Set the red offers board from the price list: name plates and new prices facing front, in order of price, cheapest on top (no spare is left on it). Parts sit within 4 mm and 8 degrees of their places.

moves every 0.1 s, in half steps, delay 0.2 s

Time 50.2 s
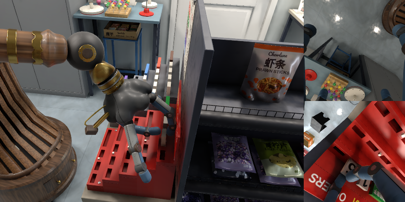C539 R509616360558581495509500600196t500358658i490500660m500640660r461499680e368536338 L450568613500600500472500404196t500610679i610500679m500390679r390500679e445507510

R489484587e523494515
R493498598499500498500e531504521
R493512605e537512527
R492512605e536512527
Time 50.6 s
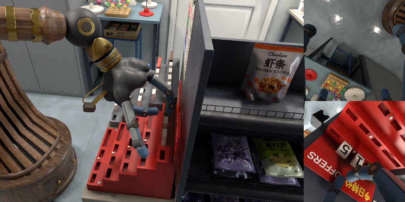C539 R507611374558581494509500600196t500358658i490500660m500640660r456500679e371533340 L450568613500600500472500404196t500610679i610500679m500390679r390500679e444508510

R491508603e539510531
R489514604499500498500e543520536
R492510605e541516536
R491510603e545514541
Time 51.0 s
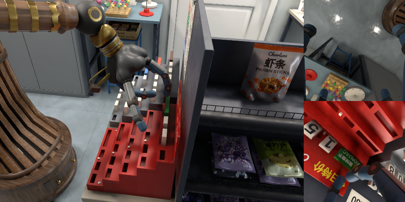C539 R506613396559581494509500600196t500358658i490500660m500640660r456500679e379536346 L450568613500600500472500404196t500610679i610500679m500390679r390500679e445508510

R492512601e546518545
R493510603e548516549
R491510603501498497500e546518551
R491514599e545520554
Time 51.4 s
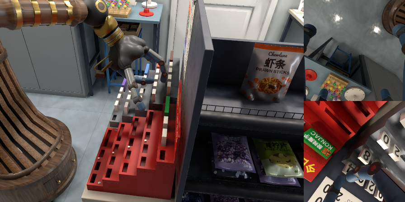C539 R504616419559580494510500600196t500358658i490500660m500640660r456500679e388538355 L450568613500600500472500404196t500610679i610500679m500390679r390500679e444508510

R495530580
R500546558
R502554529
R503550508
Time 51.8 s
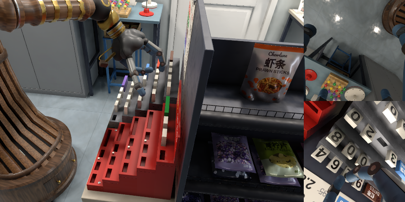C539 R503620437560580495509500600196t500358658i490500660m500640660r456500679e395542363 L450568613500600500472500404196t500610679i610500679m500390679r390500679e444508510

R503538497
R503524497
R500510500
hold
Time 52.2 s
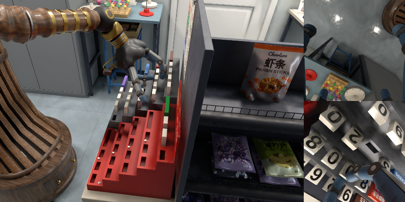C539 R505631441560580495509500600196t500358658i490500660m500640660r456500679e397549367 L450568613500600500472500404196t500610679i610500679m500390679r390500679e444508510

hold
hold
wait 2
R499498496
R498498494
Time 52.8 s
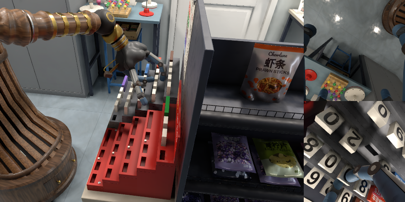C539 R505633441560580495509500600196t500358658i490500660m500640660r456500679e397550367 L450568613500600500472500404196t500610679i610500679m500390679r390500679e444508510

hold
hold
hold
Rr504500501
hold
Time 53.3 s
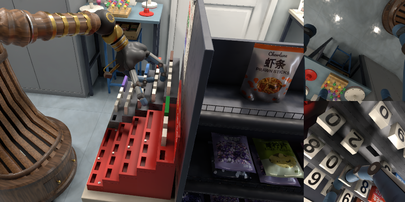C539 R505633440560580495509500600196t500358658i490500660m500640660r456500680e396550367 L450568613500600500472500404196t500610679i610500679m500390679r390500679e445508510

Rr504500501
Rr504500501
Rr504500501
Rr504500501
Rr504500501
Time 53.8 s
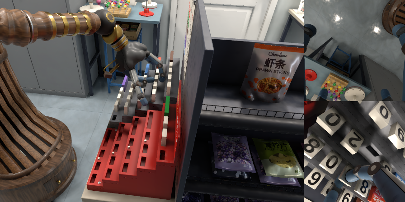C539 R505633440560580495509500600196t500358658i490500660m500640660r461500681e396550367 L450568613500600500472500404196t500610679i610500679m500390679r390500679e445508510

Rr504500500
Rr504500500
Rr504500500
Rr504500500
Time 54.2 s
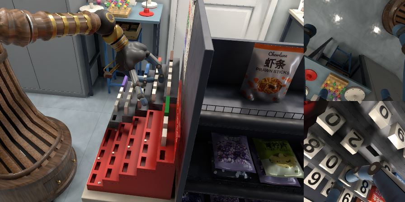C539 R505633440560580495509500600196t500358658i490500660m500640660r465500682e396550367 L450568613500600500472500404196t500610679i610500679m500390679r390500679e445508510

Rr504500500
Rr504500500
R497488499i499500500r504500500e506490504
R496476499
R494462500r504500500
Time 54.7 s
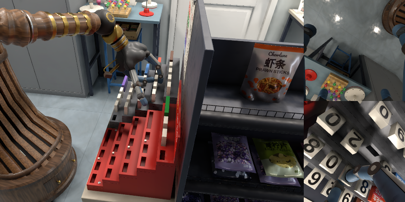C539 R505632440560580495509500600196t500358658i490500660m500640660r468500683e396550367 L450568613500600500472500404196t500610679i610500679m500390679r390500679e445508510

R491448499i498501499
R489432493i497501498r505499500
R489426481e494452483
R493440445
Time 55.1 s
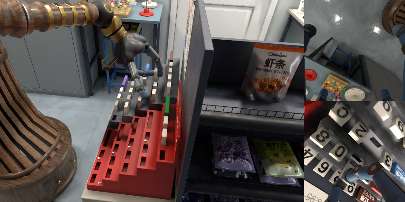C539 R504621440560580495509500600196t500358658i490500661m500640660r469500685e396544364 L450568613500600500472500404196t500610679i610500679m500390679r390500679e444508510

R498464411
R501482391
R502488389e452488449
R503488390e456484456
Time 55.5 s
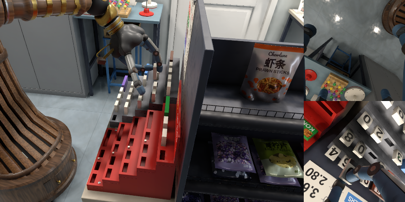C539 R504612423560580495509500600196t500358658i490501661m500640660r469500685e388537354 L450568613500600500472500404196t500610679i610500679m500390679r390500679e445508510

R503486392e455488459
R501488393e457494463
R501488393e460494468
R501488393e462494471
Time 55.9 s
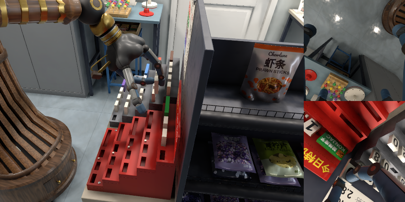C539 R505610399560580495508500600196t500358658i490501661m500640660r469500685e377534344 L450568613500600500472500404196t500610679i610500679m500390679r390500679e445508510

R503486392e468496477
R501488393e473496480
R501490393e475498484
R503486392e477502485
